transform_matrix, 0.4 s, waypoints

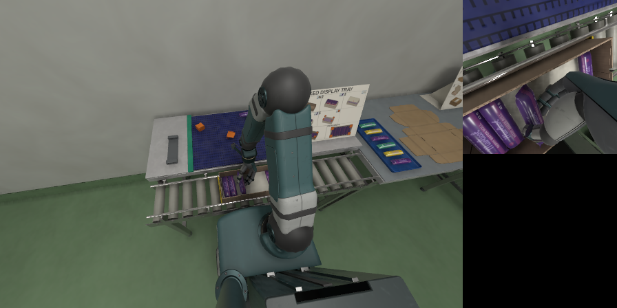R 328 68 874, -53 52 -67, 8 -76 -65, 28, tips 16 22 124, 20 66 126, 4 65 125. Base. Head -7 56. Camera 11 164 1610, 56 -7 -83, -12 -99 0
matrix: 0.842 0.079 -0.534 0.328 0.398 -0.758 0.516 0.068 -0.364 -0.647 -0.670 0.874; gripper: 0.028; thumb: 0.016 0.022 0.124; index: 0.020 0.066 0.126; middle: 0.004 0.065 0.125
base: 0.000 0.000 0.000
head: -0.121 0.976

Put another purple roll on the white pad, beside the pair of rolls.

matrix: 0.845 0.081 -0.529 0.328 0.397 -0.759 0.516 0.069 -0.360 -0.646 -0.673 0.860; gripper: 0.014; thumb: 0.017 0.040 0.120; index: 0.020 0.054 0.122; middle: 0.004 0.060 0.123
